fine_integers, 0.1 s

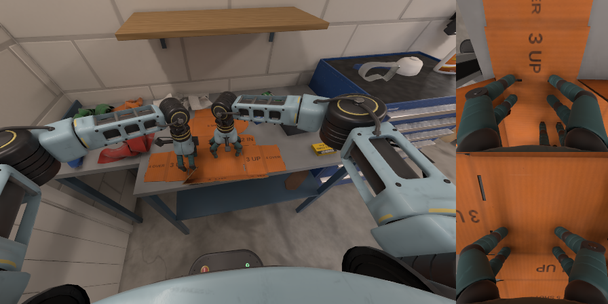R 515 -40 16, 1 0 -100, 0 100 0, 70, tips 19 -44 131, 19 42 130, -19 42 131, -19 -45 131. L 474 104 26, -4 0 -100, 100 -2 -4, 51, tips 19 33 131, 19 -34 131, -19 -33 131, -19 33 131. Base. Head -6 52. Camera 126 -8 513, 61 -6 -79, -10 -99 0
51522,-3979,1636,-49,31363,4,7042,1858,-4439,13056,1857,4224,13040,-1857,4234,13061,-1857,-4465,13075,47431,10413,2583,-22183,-21792,496,5062,1857,3331,13106,1857,-3351,13126,-1857,-3266,13123,-1857,3302,13099,0,0,0,-1051,9081

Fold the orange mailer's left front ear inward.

51512,-4053,684,-129,31372,-2,7187,1851,-4442,13094,1857,4367,13084,-1857,4409,13089,-1857,-4418,13106,48804,13433,3124,-22382,-22182,-198,5066,1857,3350,13108,1857,-3384,13102,-1857,-3482,13174,-1857,3334,13081,-1,-6,0,-1042,9070
